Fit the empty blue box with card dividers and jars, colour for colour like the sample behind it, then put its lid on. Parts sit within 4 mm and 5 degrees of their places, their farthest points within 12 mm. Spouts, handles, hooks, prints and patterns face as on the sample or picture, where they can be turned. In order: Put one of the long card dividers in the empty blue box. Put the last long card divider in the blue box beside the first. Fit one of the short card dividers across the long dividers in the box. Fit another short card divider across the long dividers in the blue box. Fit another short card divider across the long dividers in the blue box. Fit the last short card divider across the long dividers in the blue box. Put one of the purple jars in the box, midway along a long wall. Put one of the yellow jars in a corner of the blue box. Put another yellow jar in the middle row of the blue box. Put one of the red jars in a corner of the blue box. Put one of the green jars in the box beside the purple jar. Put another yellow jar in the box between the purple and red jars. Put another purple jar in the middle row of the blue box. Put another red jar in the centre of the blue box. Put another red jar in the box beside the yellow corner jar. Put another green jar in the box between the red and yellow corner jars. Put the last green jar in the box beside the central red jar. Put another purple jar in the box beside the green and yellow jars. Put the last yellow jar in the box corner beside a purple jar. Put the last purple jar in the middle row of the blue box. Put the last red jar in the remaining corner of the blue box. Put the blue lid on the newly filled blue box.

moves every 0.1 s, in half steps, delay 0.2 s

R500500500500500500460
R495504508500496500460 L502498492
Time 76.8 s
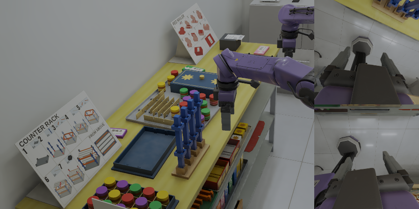C531 R618693627500600500528500596094e638621547 L542695537500600500528500596094e589632469

R490512518500492500460 L503496479
R477528543500482500471 L509492454
R463544568500472500500 L514488425
R451558592500462500500e461508607 L519484398
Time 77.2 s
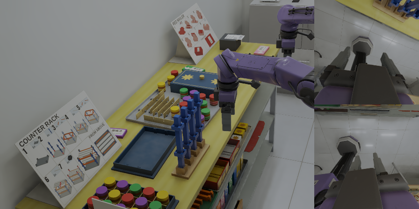C531 R617694628500600500525500597026e638621548 L542695536500600500528500596094e590631468

R443568604500456500500e440524615 L523482382
R441576610501452502500e438538619 L526480373e535466386
R441580610503452501500 L526480368e521482369
R442588607503454501500 L527480365e504502351
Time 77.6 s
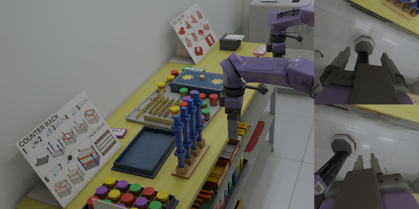C531 R609703643501600499505501600025e632622564 L545693520499600501528500596094e594625455

R444594603503456501500 L527480365e493522342
R447600599501458502500e476568619 L525480366e489540339
R447602597501460502500e481576613 L525480366e490558341
R450602593502462503500 L525480366e492572347
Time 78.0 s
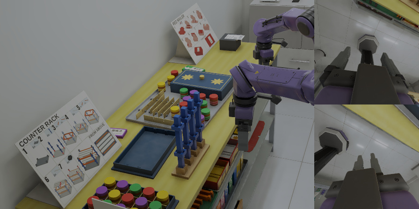C531 R600717660501600499479501598025e624630584 L549689498500600501528499596094e596623432

R453600591504462502500 L525480366e497586356
R461584577504468502500 L525480366e502598367
R469564560503476501500 L525480366e506608381
R478538537501484502500 L524480369e508610396
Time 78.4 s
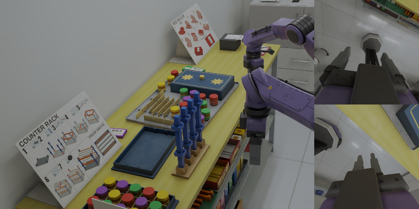C531 R592734675501600499458501591025e621644602 L553686476500600501528499596094e595634406

L523482375e510610414
R495506508 L519484394e509592435
L513488419e507570458
L507492451e504542476
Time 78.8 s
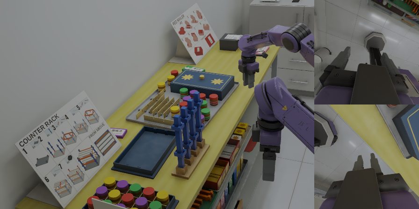C531 R589740682501600499450501586025e619654610 L557683456500600501528499596094e596652387

hold
L500498493
hold
hold
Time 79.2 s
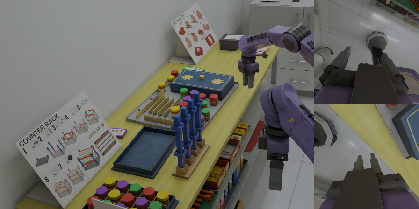C531 R588741682500600500450500586025e619655610 L558682447500600501528500596094e597662381

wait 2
B500500499
B500500493
B500500483
B500500470
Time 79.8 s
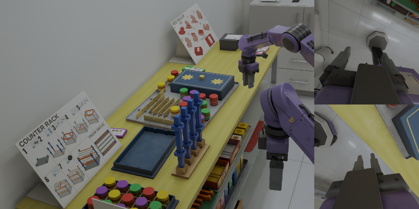C531 R589741682500600500450500586025e619655610 L558682447500600500528500596094e597662381

R504500502 L501500502500502500500 B500500458
R506502501 B500500448
R506502501 L499500503 B500500439
B500500432
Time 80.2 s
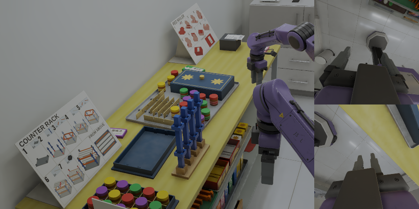C531 R603740686500600500456500590025e628655613 L555682455500600500535500594094e588662386

R503498501 B500500426
L501500502 B500500422
R503500501 B500500419
R503500501 B500500418
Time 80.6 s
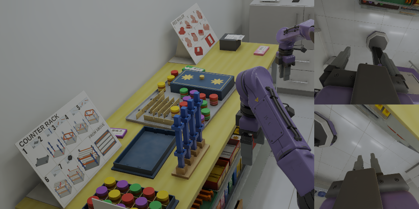C531 R641741694500600500474500597025e651654617 L549682476500600500553500585094e568662402

B500500419
B500500422
B500500427
B500500434
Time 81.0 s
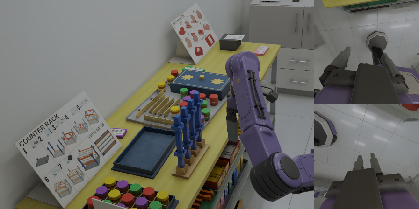C531 R688741693500600500498500600025e680654615 L547682503500600500571500570094e549661426

B500500443
R497498499 B500500452
B500500462
R496498500 L498500497 B500500474
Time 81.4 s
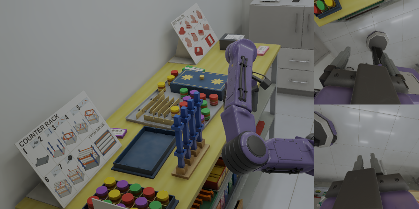C531 R726741683500600500517500598025e703654609 L551682524500600500584500555094e537661449

R496500500 B500500486
R494500501 L498500497
L498500497
hold
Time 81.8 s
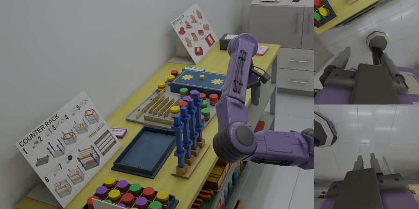C531 R741741677500600500525500597025e712654605 L553682533500600500588500548094e534662459

hold
hold
hold
B506500500
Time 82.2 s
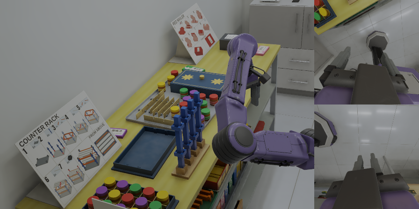C531 R740741678500600500525500597025e711655605 L553682533500600500588500547094e534662459

B516500500
B527500500
B538500501
B548500501
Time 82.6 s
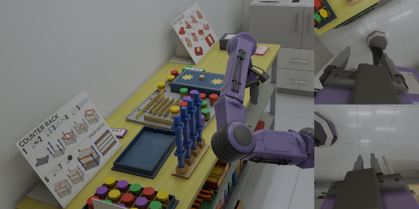C531 R739740680500600500525500597025e710655608 L552681535500600501588500548094e532662461

B556500502
B562500502
B567500502
B569500502
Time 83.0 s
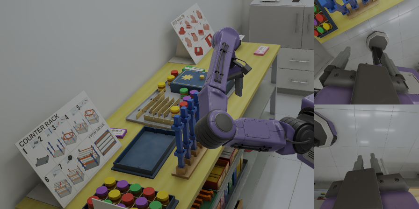C531 R728741699500600500525500597025e701655624 L541682554500600500588500548094e523662477

B570500502
B568500502
B565500502
B559500502
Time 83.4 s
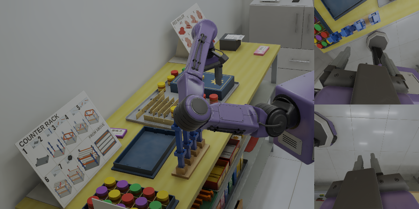C531 R713741725500600500525500597025e686655649 L527682579500600500588500548094e510662502

B552500502
B543500501
B533500501
B522500500
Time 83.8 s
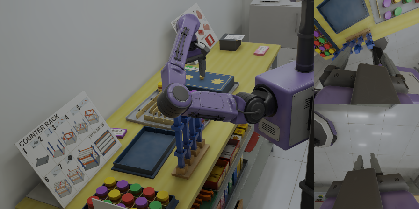C531 R700741746500600499524501597025e674655671 L515682599500600500587500549094e498662523

B510500500
hold
hold
hold
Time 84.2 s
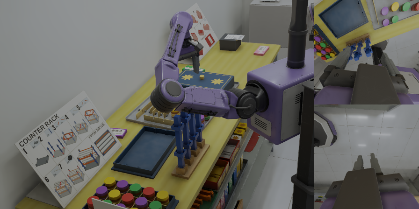C531 R695741754500600499524501597025e668655680 L510682606500600500587500549094e493662531

hold
hold
B500500501
B500500506
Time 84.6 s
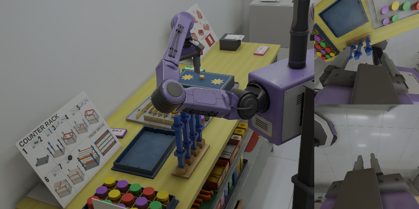C531 R696741753500600500524500597025e668655680 L511682605500600500587500549094e493662531

B500500514
B500500523
R496500500 B500500532
B500500540
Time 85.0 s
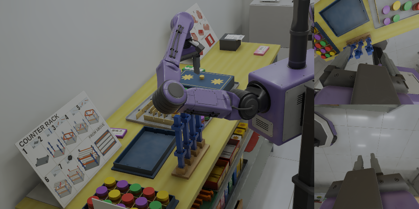C531 R692741755500600500522500598025e667655681 L511682603500600500586500551094e493662529

L498500497 B500500547
R497498499 B500500553
B500500560
B500500566
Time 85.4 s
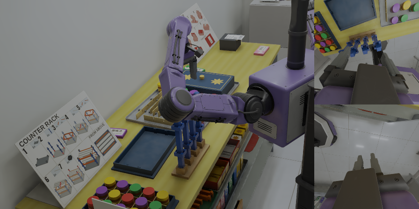C531 R669741762500600500510500600025e654655685 L507682590500600500579500561094e499662516

B500500572
B500500576
L501500497 B500500580
R499500498 B500500582
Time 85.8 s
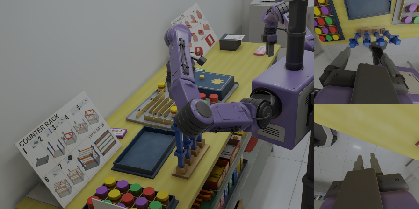C531 R630741768500600500490500600025e632655690 L505682567500600500566500575094e511662494

B500500585
R497500499 B500500586
B500500587
B500500586
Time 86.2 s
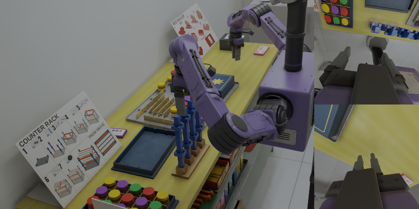C531 R582741765500600500467500594025e603655690 L510682540500600500546500589094e532662471

B500500585
B500500583
B500500580
B500500577
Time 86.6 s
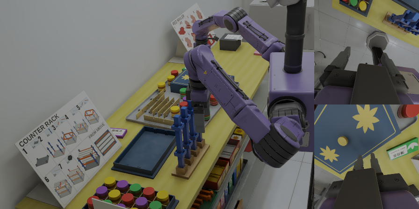C531 R535741751500600500444500583025e574655683 L520682515500600500523500597094e559662453

B500500572
R501500502 B500500567
B500500560
R502500503 B500500554
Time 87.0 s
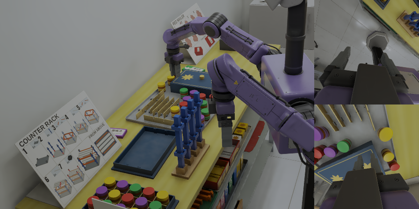C531 R498741728500600500428500569025e550655670 L535682495500600500501500600094e587662443

L499500503 B500500547
B500500540
R503500501 B500500532
R504500502 B500500523
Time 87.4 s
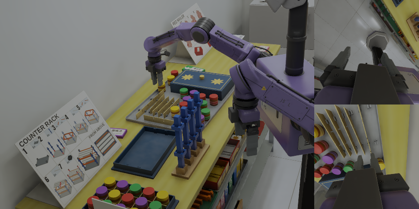C531 R475741708500600500418500557025e535655658 L547682483500600500486500599094e608662440

B500500515
R503500505 L499498503
hold
hold
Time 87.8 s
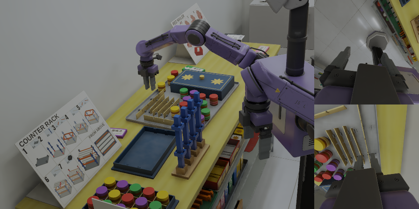C531 R468741699500600500415500552025e529655652 L553682479500600500480500598094e618662439

hold
hold
hold
R498508497
R495520492500498500500
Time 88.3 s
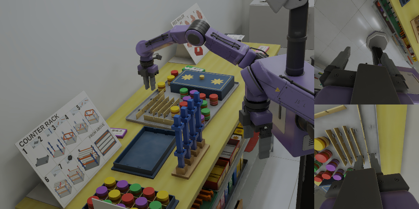C531 R468741700500600500415500552025e529655652 L553682479500600500480500598094e618662439

R490542485
R488562481
R492576486500498500500
R495580492
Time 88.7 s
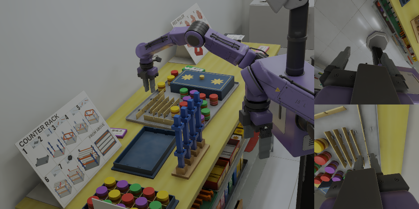C531 R467745699500600500414500552025e528656652 L553682479500600500480500598094e618662439

R499568498
R500552500
R501532502501500502500
R500520500
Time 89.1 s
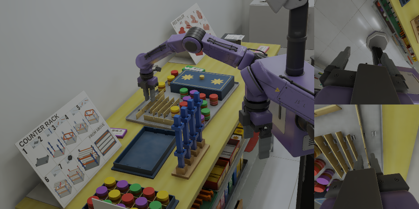C531 R466757697501600500414501551025e525662652 L552682479500600500480500598094e618662439

hold
hold
hold
R500500500500500500475
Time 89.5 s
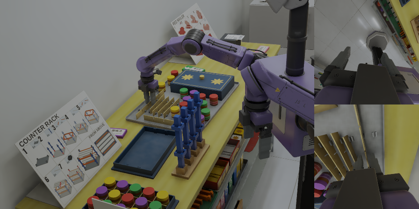C531 R466760697500600500414500551025e524665653 L553682479500600500480500598094e618662439

hold
hold
hold
hold
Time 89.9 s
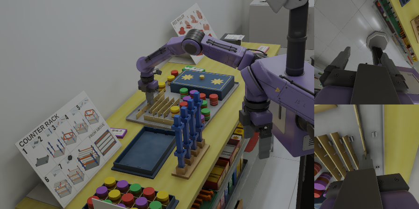C531 R466760697500600500414500551001e524665653 L553682479500600500480500598094e618662439

hold
R500488500
R500474500
R500446500
R501422497e513458487
R504400483
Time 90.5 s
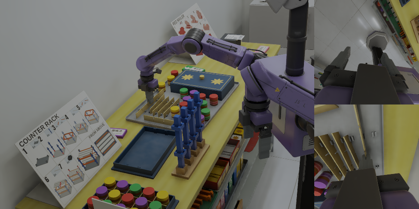C531 R466758697500600500414500551001e525664652 L552682479500600500480500598094e618662440

R507394465
R513416430500498500500
R518446401499496498500
R523472379e523438417
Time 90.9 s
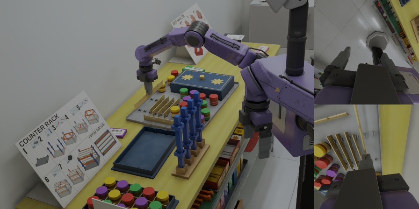C531 R466743694499600500414499551001e528655649 L553682479500600500480500598094e618662439

R523484370499496498500
R524490365500496500500
R524494365500494500500
R525500366
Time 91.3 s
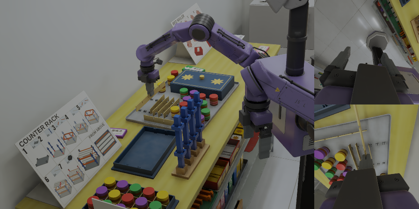C531 R469737675500600500413500549001e532644637 L553682479500600500480500598094e618662440

R525506366499494498500e527476419
R525516366
R523524367499496498500
R524528369499496498500
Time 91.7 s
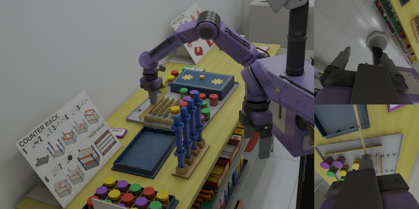C531 R473737653500600500411499546001e537638624 L553682479500600500480500598094e618662439

R523530370500496500500
R521528376500496500500e521504432
R520528386500496500500e518504446
R516522409e511502469
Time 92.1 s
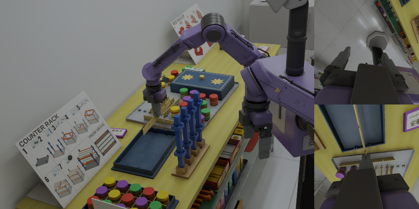C531 R477742631500600501410500544001e540636612 L553682479500600500480500598094e618662439

R512516436
R507508465497498499500
hold
hold
